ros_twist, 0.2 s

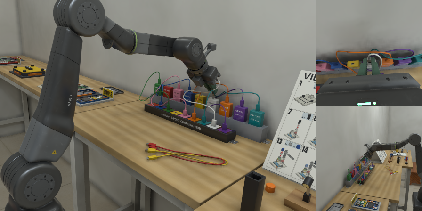R 726 -59 140, 70 0 -71, 0 -100 0, 11. Base. Camera -130 -672 385, 65 70 -29, 74 -67 4

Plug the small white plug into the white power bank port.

twist: {linear: {x: 0.036, y: 0.000, z: -0.005}, angular: {x: 0.00, y: 0.00, z: 0.00}}
gripper: {position: 0.000}
cmd_vel: {linear: {x: 0.000, y: 0.000}, angular: {z: 0.00}}
